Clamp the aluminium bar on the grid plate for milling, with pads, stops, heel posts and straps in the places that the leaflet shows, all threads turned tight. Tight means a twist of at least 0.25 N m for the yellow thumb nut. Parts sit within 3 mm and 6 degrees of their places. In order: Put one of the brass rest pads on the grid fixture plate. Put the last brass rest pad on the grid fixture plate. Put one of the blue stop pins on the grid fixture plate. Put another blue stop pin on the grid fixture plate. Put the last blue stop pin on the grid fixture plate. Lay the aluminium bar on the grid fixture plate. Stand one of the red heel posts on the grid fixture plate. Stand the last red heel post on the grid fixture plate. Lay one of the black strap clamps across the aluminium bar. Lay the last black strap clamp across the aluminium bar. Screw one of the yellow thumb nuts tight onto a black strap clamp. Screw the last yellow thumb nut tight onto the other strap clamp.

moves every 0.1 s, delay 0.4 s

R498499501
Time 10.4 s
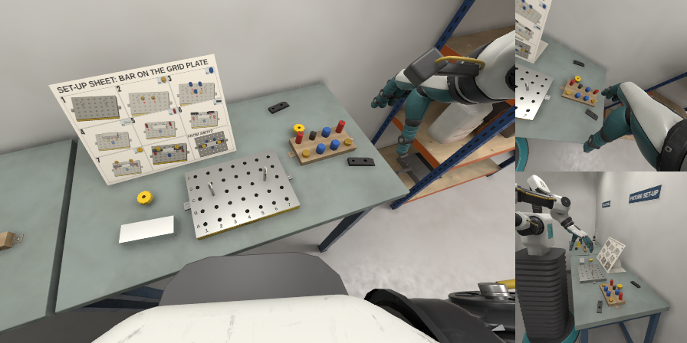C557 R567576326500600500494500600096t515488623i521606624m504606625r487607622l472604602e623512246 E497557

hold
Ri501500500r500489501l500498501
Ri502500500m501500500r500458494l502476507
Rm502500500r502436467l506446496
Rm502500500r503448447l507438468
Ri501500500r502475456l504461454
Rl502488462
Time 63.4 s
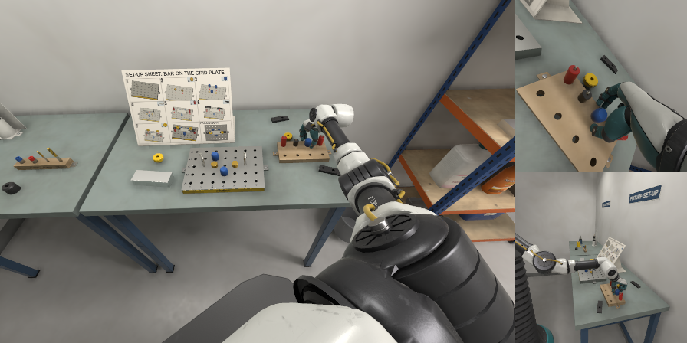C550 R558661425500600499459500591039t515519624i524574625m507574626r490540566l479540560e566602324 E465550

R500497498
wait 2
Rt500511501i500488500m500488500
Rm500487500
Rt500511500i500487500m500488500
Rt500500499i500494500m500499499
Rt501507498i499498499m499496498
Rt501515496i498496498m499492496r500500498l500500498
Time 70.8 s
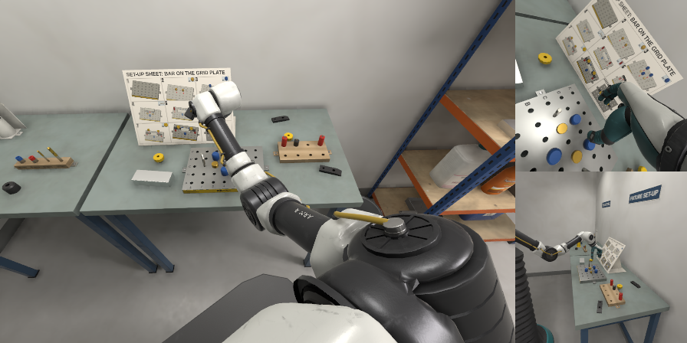C550 R467634406500600499447501585067t515506624i524587625m506588625r490540566l479539559e510608317 E465550

B503516519
B505532537
B506545552
B506551559
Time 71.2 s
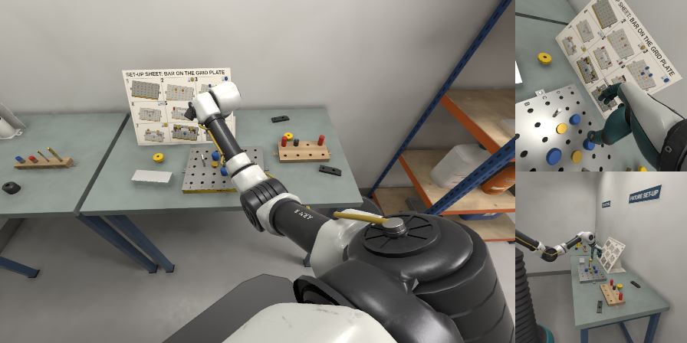C550 R466634406500600500447500585067t515506624i524587625m506588625r490540566l479539559e510609316 E465550

B506548556
B506539545
B504522526
hold
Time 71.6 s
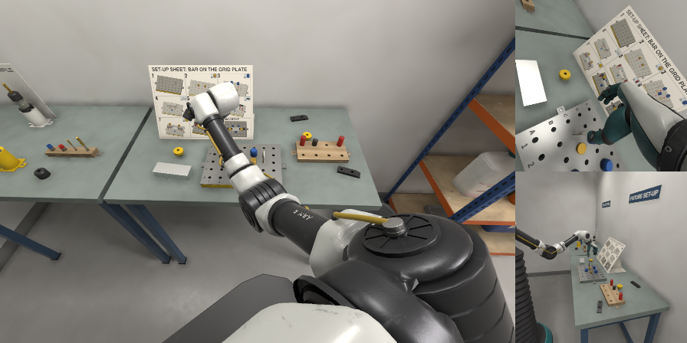C551 R464634405500600500447500585067t515506624i524587625m506588625r490540566l479539559e506609314 E465550

hold
hold
hold
hold
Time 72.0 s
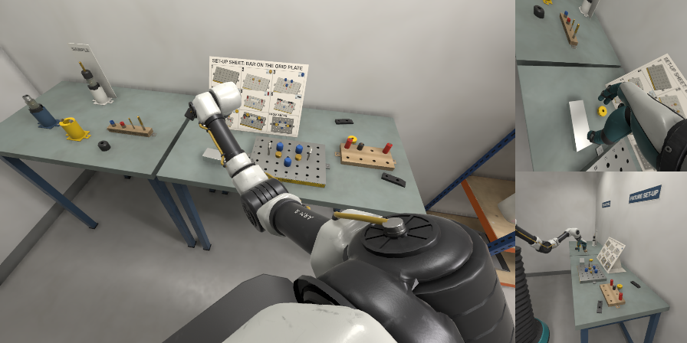C550 R468634407501600500447500585067t515506624i524587625m506588625r490540566l479539559e515609318 E465550

hold
hold
hold
hold
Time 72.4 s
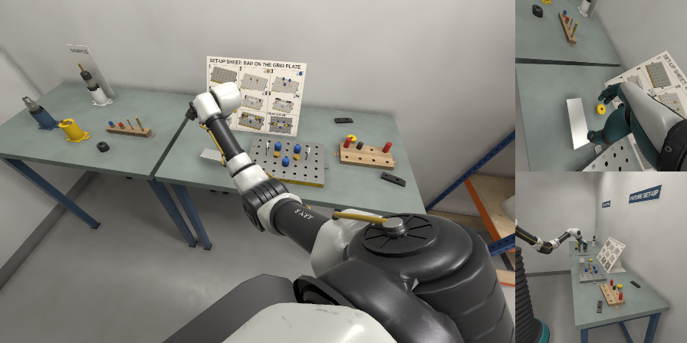C550 R466635406500600500447500585067t515506624i524587625m506588625r490540566l479539559e509609316 E465550

hold
R499500498500502500500
R499507498500513500500
R500516498500525500500
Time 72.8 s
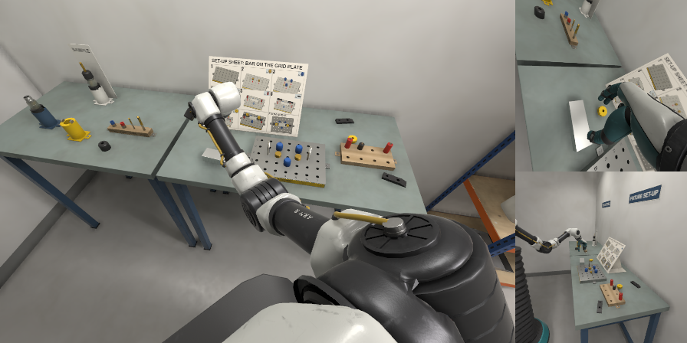C550 R467634406500600500447500585067t515506624i524587625m506588625r490540566l479539559e511609317 E465550

R500522498500533500500
R500523499501535500500
R501522500501535499500
R501521499501534499500
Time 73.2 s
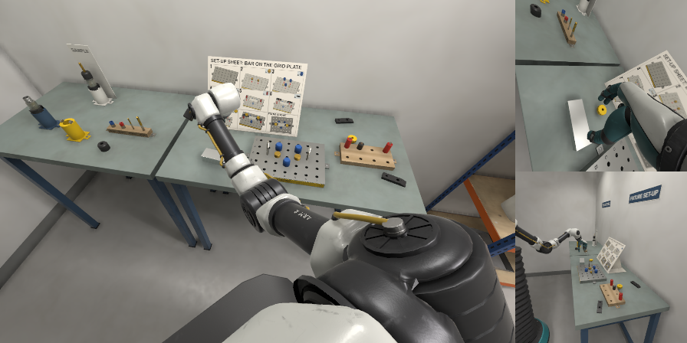C550 R466635406500600500452500588067t515506624i524587625m506588625r490540566l479539559e509609315 E465550

R501520499500530500500
R501519499501524500500
R500515499501514500500
R500509498500506500500
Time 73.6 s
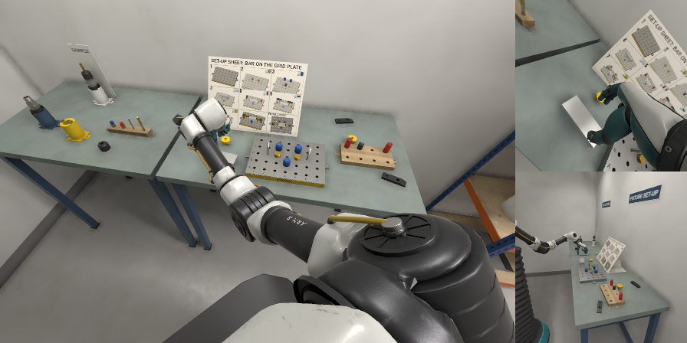C550 R467645407500600500496500600067t515506624i524587625m506588625r490540566l479539559e504610311 E465550

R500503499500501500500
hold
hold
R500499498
